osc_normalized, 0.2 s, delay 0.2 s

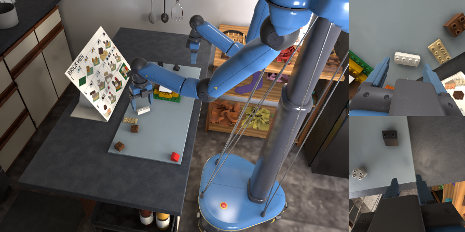R 383 -325 987, 0 0 -100, 0 -100 0, 41. L 577 76 964, 0 0 -100, 77 63 0, 78. Base. Camera 251 1058 1910, 12 -70 -71, -98 -19 2

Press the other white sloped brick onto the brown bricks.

[0.000, 0.000, 0.000, 0.000, 0.000, 0.000, 0.12, 0.001, -0.005, -0.105, 0.000, 0.000, 0.008, -0.67, 0.000, 0.000, 0.000]
